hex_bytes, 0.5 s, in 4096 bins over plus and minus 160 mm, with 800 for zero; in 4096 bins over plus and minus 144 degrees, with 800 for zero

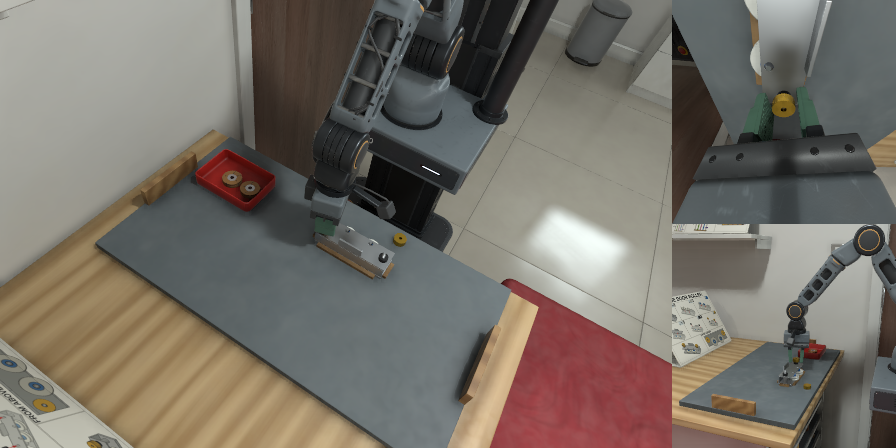R 62 651 520, 0 100 -1, -27 -1 -96, 31. Camera 726, 9 78 62, 99 -12 0

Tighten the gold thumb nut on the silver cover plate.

80580280480080046FAAE
